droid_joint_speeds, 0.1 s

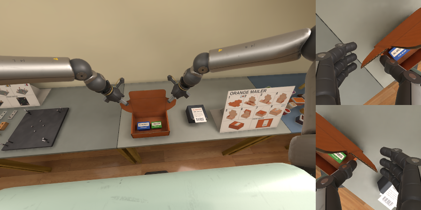R joints 109 36 -128 110 -42 -5 -155, 564 -131 212, 27 23 -93, 71 -70 4, 43, tips 0 -32 145, 23 30 147, 0 30 147, -23 30 147. L joints 107 43 -124 110 -45 -5 -161, 564 168 211, 27 -23 -93, -70 -71 -3, 43, tips 0 31 145, 23 -30 147, 0 -30 147, -23 -30 147. Torso joints 924. Base. Head -5 54. Camera 127 -6 761, 58 -5 -81, -8 -100 0

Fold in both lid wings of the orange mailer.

[-0.24, -0.18, 0.00, -0.12, 0.11, -0.18, 0.03, 0.65, 0.000, 0.000, 0.000, 0.000, 0.000, 0.000, 0.000, 0.000, 0.000, 0.000, 0.000, 0.000, -0.24, -0.18, -0.01, -0.10, 0.14, -0.18, 0.04, 0.65, 0.000, 0.000, 0.000, 0.000, 0.000, 0.000, 0.000, 0.000, 0.000, 0.000, 0.000, 0.000, 0.000, 0.000, 0.000, 0.00, 0.00, 0.00]
